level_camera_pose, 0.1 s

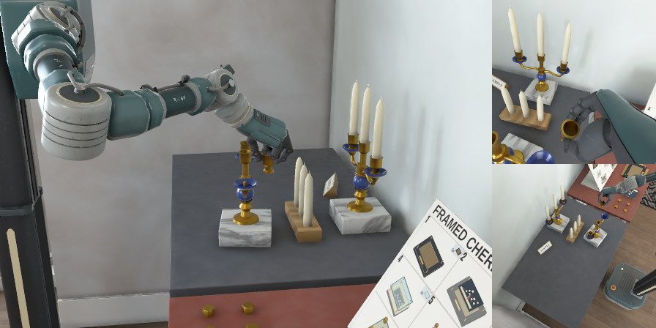R 48 410 1173, 3 91 42, 100 -2 -3, 24, tips 15 26 125, 24 65 126, 7 64 126, -10 42 56, -22 42 51. Base. Camera 671, 0 34 94, 100 1 0
R512602543503591542600498497024t500500500i500500500m500500500r500500500l500500500 B500500500

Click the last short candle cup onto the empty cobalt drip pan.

R503597545500591542600498506009t502521494i498490497m499489496
